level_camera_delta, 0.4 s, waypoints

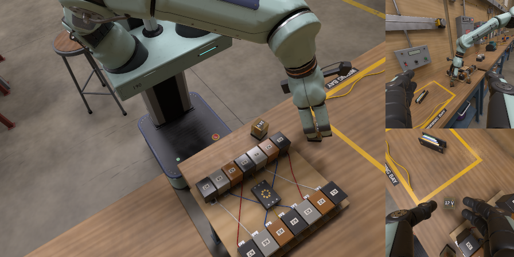R 250 524 375, 41 91 -7, -17 0 -98, 57, tips 0 -40 177, 15 39 178, -15 39 178. L 317 309 707, -21 15 -97, -97 9 22, 152, tips 0 92 177, 15 -91 178, -15 -91 178. Camera 1513, -11 81 58, 99 13 0

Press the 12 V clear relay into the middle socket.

R506535499500497500482t500512498i500491499m500492499 L500500500
